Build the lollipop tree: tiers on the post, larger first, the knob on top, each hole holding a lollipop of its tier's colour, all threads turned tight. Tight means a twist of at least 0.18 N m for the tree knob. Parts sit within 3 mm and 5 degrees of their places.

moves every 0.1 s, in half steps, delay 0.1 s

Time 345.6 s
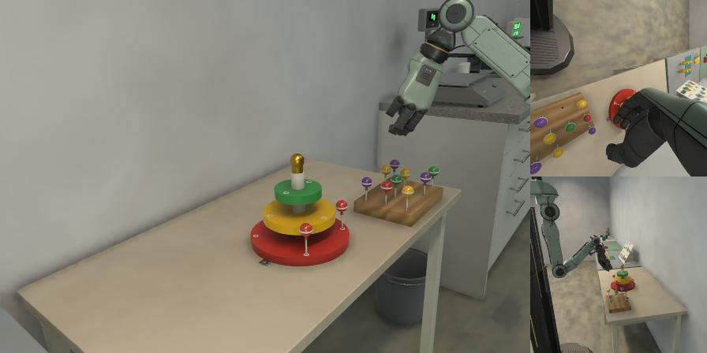C520 R578567521475572565459553426041t519526648i530586650m508587650r486548580e663555475

hold
R500504500
R500514500e499514502
R500528500e497530501
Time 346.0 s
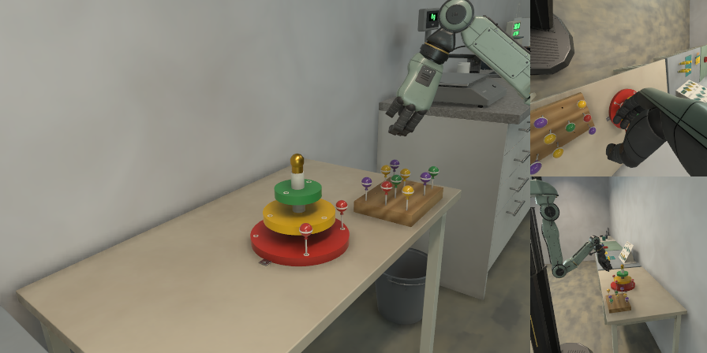C520 R578568521475572565459553426041t519526648i530586650m508587650r486548580e663556475

R500538500e497540501
R500548500e503542499
R500554500e505542498
R500548500e503542499
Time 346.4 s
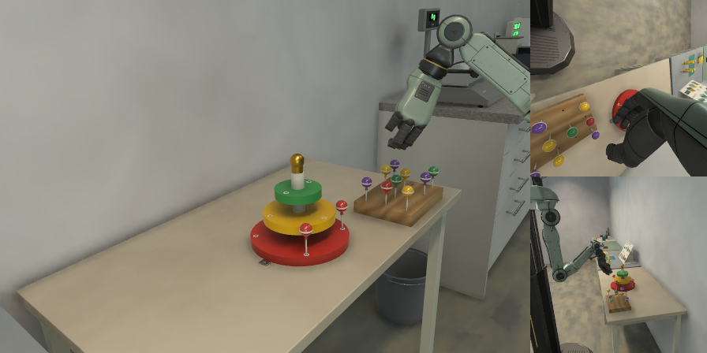C520 R578579521475572565459553426041t519526648i530586650m508587650r486548580e664565474

R500540500e497542501
R500542500e500542500
R500542500e500540500
R500540500e500540500
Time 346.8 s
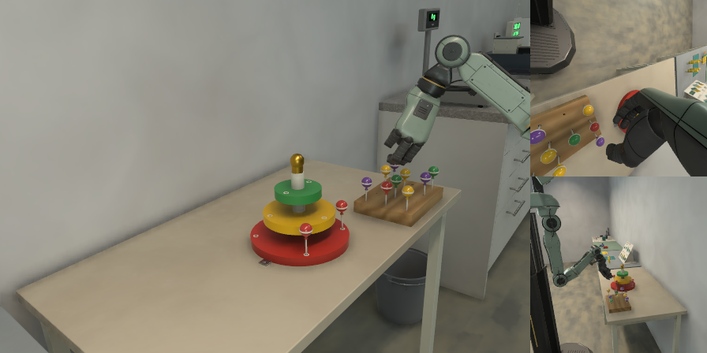C520 R578588521475572565459553426041t519526648i530586650m508587650r486548580e664575474

R500538500e497540501
R500538500e497540501
R500538500e499540502
R500540500e500540500
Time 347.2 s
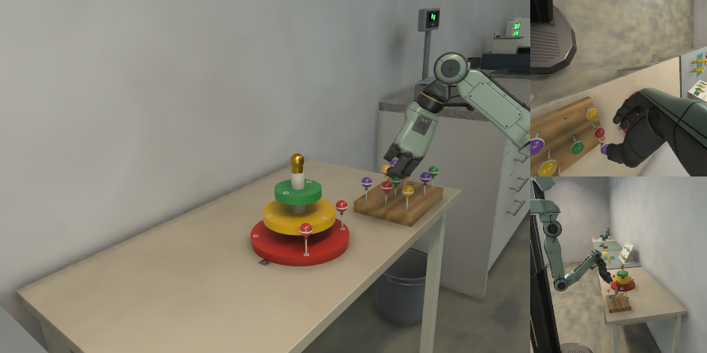C520 R577597521475572565459553426041t519526648i530586650m508587650r486548580e664584474

R500540500e500540500
R501532498e495540502
R501520498e491534505
R500508500
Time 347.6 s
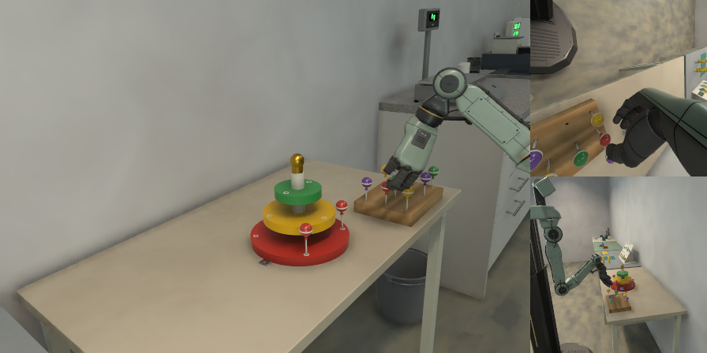C520 R578604521475572565459553426041t519526648i530586650m508587650r486548580e663592475

hold
hold
hold
hold
hold
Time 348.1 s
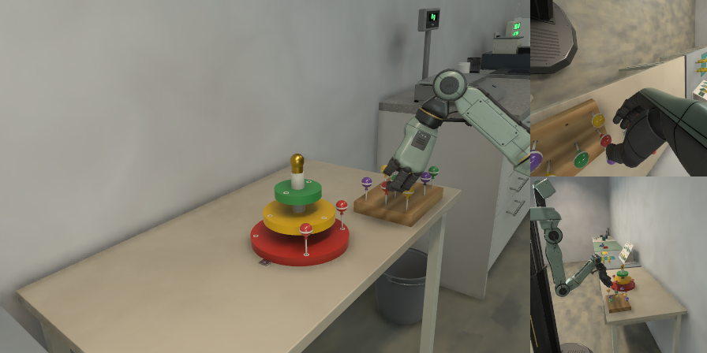C520 R578604521475572565459553426041t519526648i530586650m508587650r486548580e663593475

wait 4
R494514513
R489528528
R486536533
R487536531t500501500i500499500m500499500
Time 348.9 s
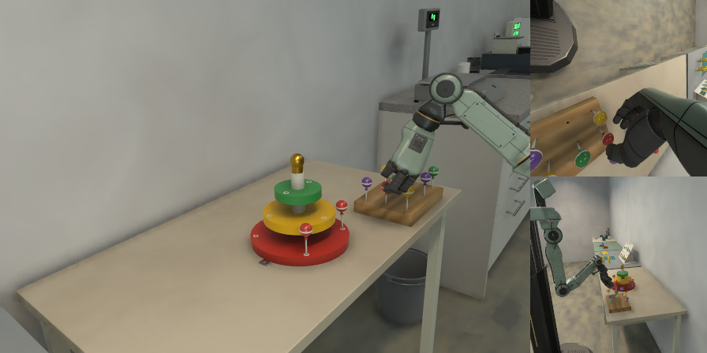C520 R576608525475572565459553426041t519526648i530586650m508587650r486548580e662592475

R490528524501500498500t500505500i500495500m500495500
R496516513t500508500i500492500m500492500
R497506505500500500500t500510500i500490500m500490500
Rt501500500i500499500m499500500
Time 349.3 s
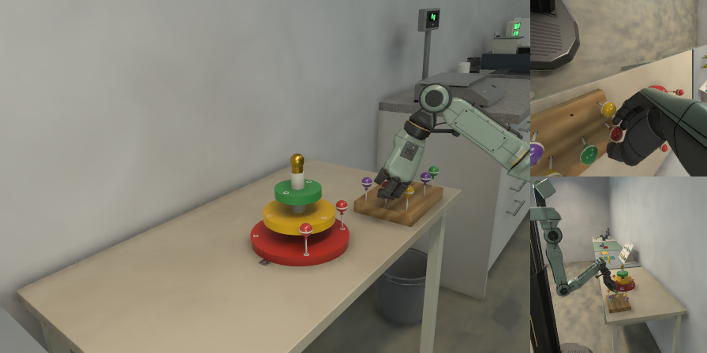C520 R574613529476572565460554426029t519532648i530580650m508580650r486548580e661592476

Rt501503499i500498499m500499499r500500499
Rt501508498i500496499m500497499r500500497
Rt501514497i499493498m500493498r500500496
Ri499493498r500500496
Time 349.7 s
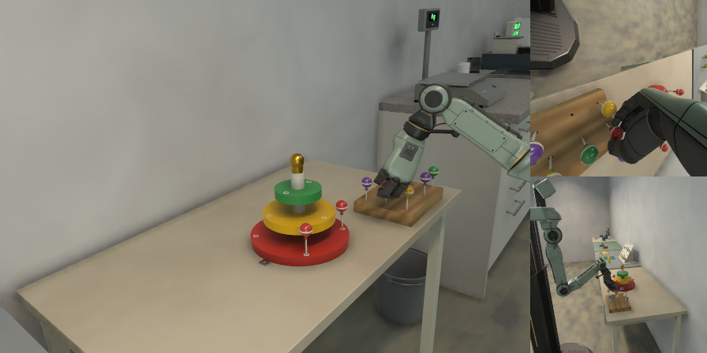C520 R574614529476572565460553426023t520536648i531578650m508577649r486548577e661592476

R502498501i499493498r500500497
R502482501m500494498r500500497
R500464500r500501497
R498450499r500501497
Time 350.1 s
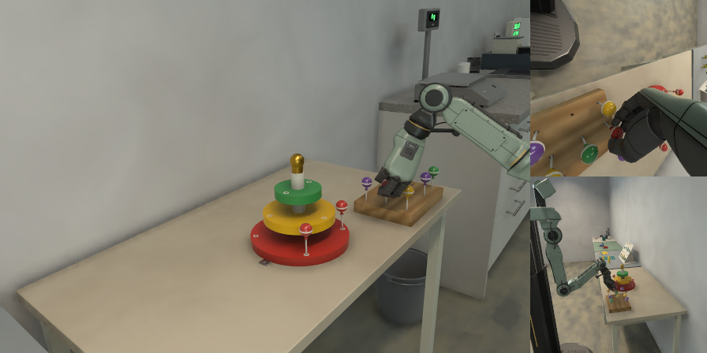C520 R574611529476572565460553426021t520536648i530577649m508577649r487548573e660592477

R496444500r500501497
R478448500500506500500
R453456501500512500500r500501497
R427460500500516500500
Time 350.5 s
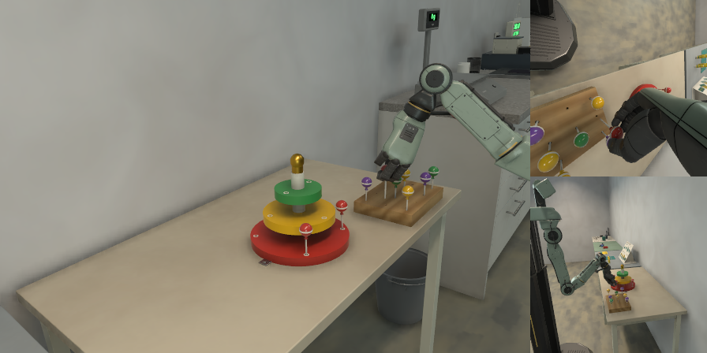C520 R571599529477572566457553427021t520536648i531577649m508577649r486550570e650591482

R409462500500518500500
R400462500500520500500r500502499
R398464499500520500500
R397466496500518500500
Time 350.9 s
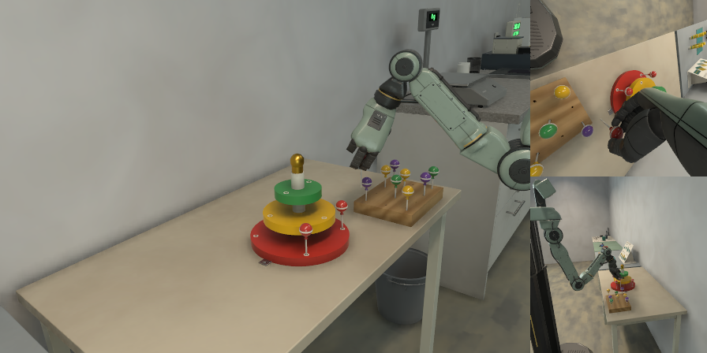C520 R551591530488572568447554434021t520536648i531577649m508577649r486552567e628585488

R398470494499518502500
R396474493499518502500
R396478489501518503500
R396482485501518503500
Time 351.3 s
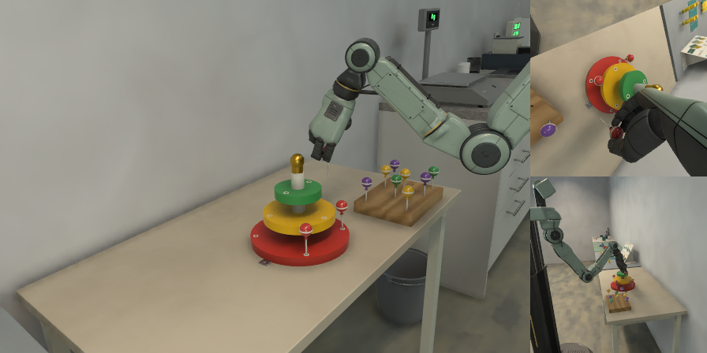C520 R528584529499572569438554443021t520536648i531577649m508577649r486552567e608574490

R397488478499518502500
R401494471499518502500
R406502465501518503500
R415514456501516503500
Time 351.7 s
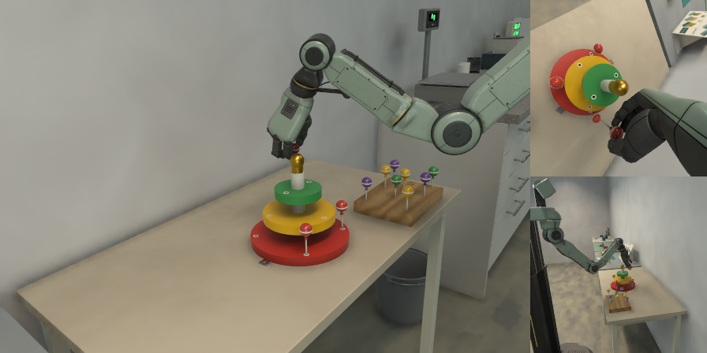C520 R506582524510572569430554453021t520536648i531577649m508577649r486552567e591560487

R421522448501516503500
R433534442500516504500
R447544440498516504500
R460554440499514502500
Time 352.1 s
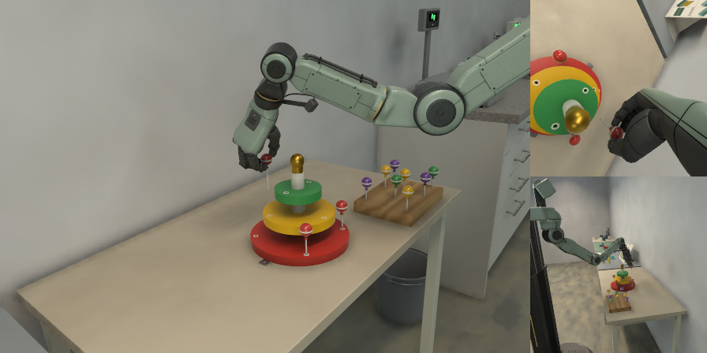C520 R490588512519571567424554464021t520536648i531577649m508577649r486552567e581549480

R470562443499514502500
R480566450499514502500
R489558468498512504500
R495546482498508504500
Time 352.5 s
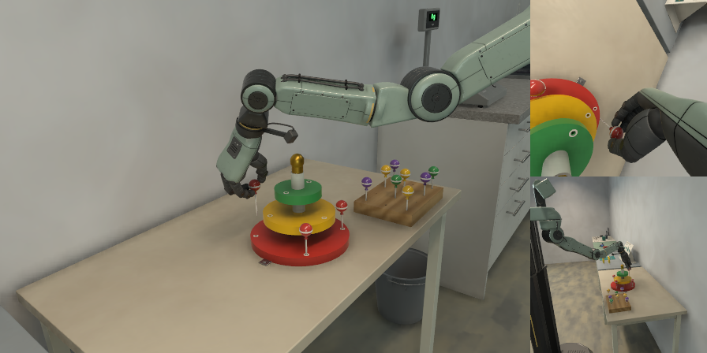C520 R484600500527571565421554473021t520536648i531577649m508577649r486552567e576541474

R500526496
R500508500
hold
hold
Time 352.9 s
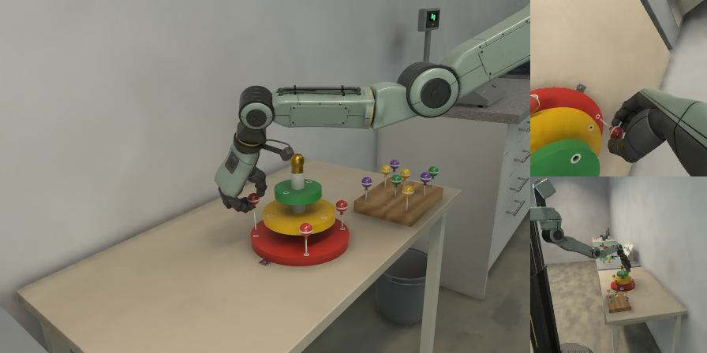C520 R484605499528572564419553475021t520536648i531577649m508577649r486552567e576541474

hold
hold
hold
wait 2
R500508500
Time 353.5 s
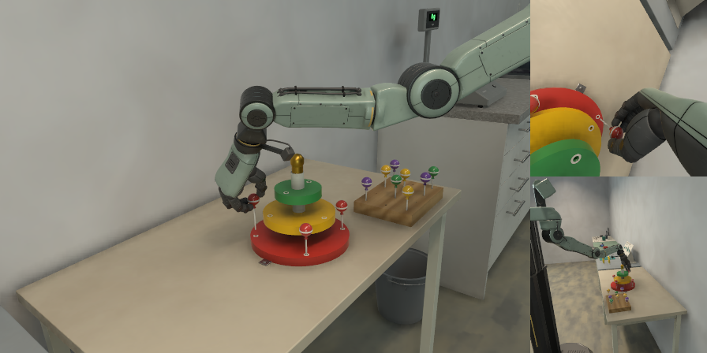C520 R484605499528572564419553475021t520536648i531577649m508577649r486552567e576541474

R501516503
R501518503
R499516502
R499512502
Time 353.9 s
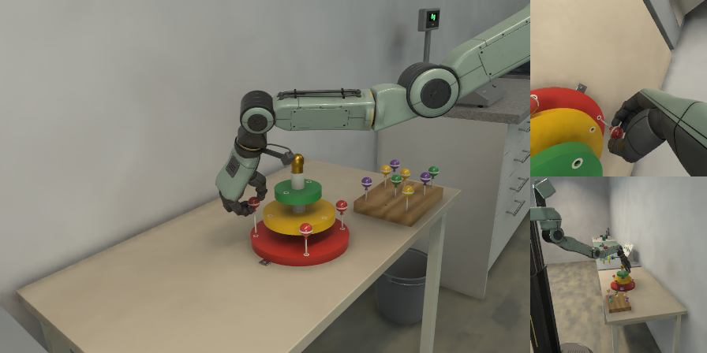C520 R484608499528572564419553475021t520536648i531577649m508577649r486552567e575540474

R499512502
R500514500
R500514500
R501514498
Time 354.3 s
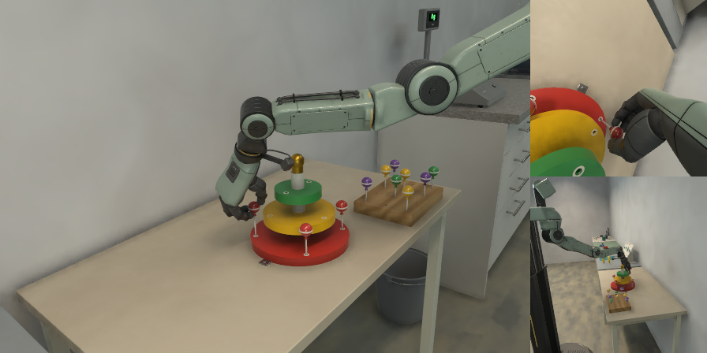C520 R484611499528572564419553475021t520536648i531577649m508577649r486552567e575539474

R501514498
R500510500
R500508500
hold
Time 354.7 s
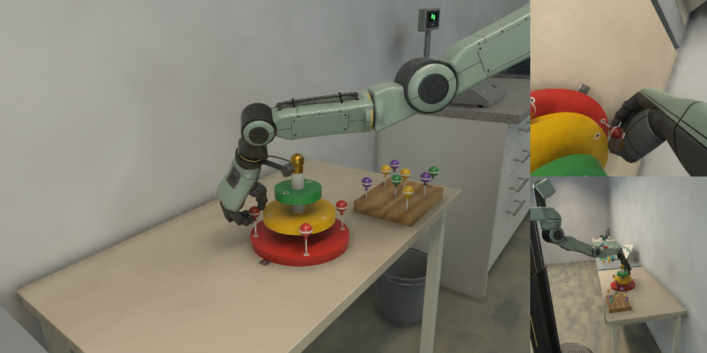C520 R484614499528572564419553475021t520536648i531577649m508577649r486552567e574538474

hold
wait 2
Rt501509498i499495499m500496499
Rt500503500i500498500m500499500
Rt500499500i500501500m500501500
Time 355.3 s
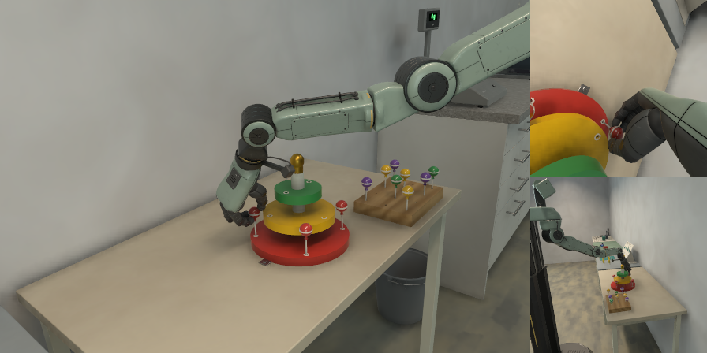C520 R484614499528572564419553475022t520536648i530577650m508577649r486552567e574538474

hold
Ri500501500m500501500
Rt500500499i500502500m500501500
Rt500497500i500503500m500503500
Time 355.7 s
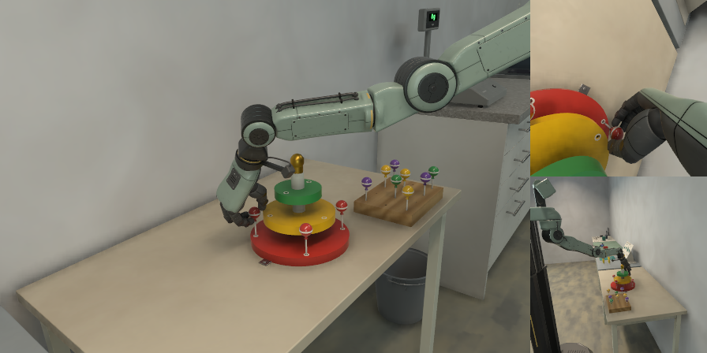C520 R484614499528572564419553475025t520534648i531578650m508578649r486552567e574538474

R500498500t500494500i500505500m500506500r500498503
Rr500497507
Rr500497508
R500498500i500501500r500498507
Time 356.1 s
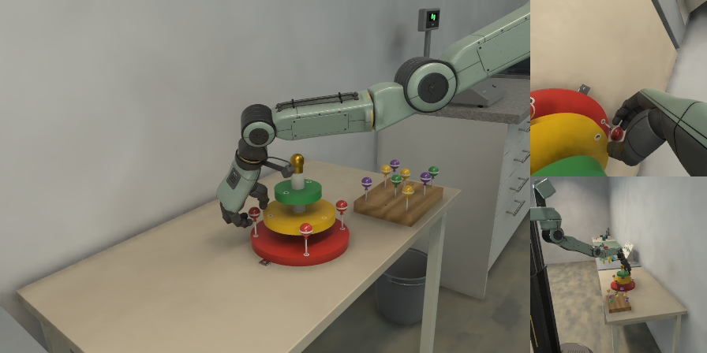C520 R484614499528572564419553475035t519529648i531583650m508584649r487549572e574538474

R497490492r500499505
R494480486r500500504
R493468488496498503500
R497460496494498504500
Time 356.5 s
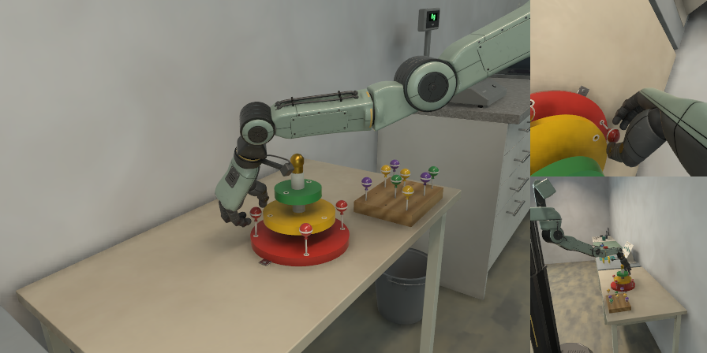C520 R482611497527572563419553474036t519528648i531584650m508584649r487548579e574538473

R504458506493498505500t500498500i500502500m500502500
R511458519490496506500
R518460531490496506500i500502500
R522460537490498506500
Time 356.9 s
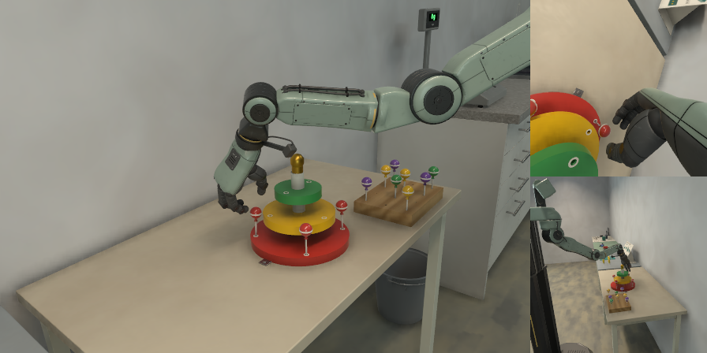C520 R483602499521578559417547469040t519527648i531585650m508586649r487548580e580548477

R529462541489498508500
R541464549488496510500
R549468555488496510500
R559474560488496512500
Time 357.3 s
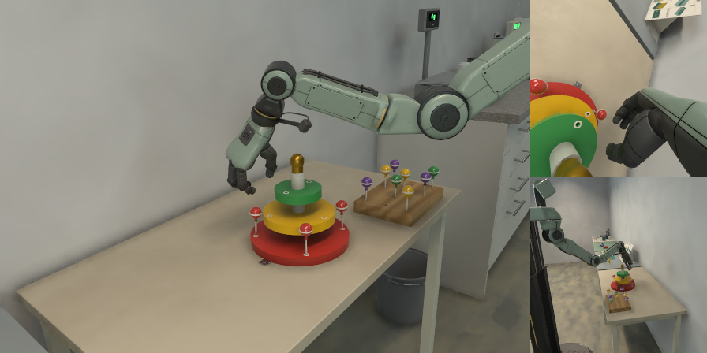C520 R490594508513584553415537462040t519527648i531586650m508586649r487548580e589558485

R570480561487494513500
R580488559487494513500
R588494557488494514500
R594502553491494513500
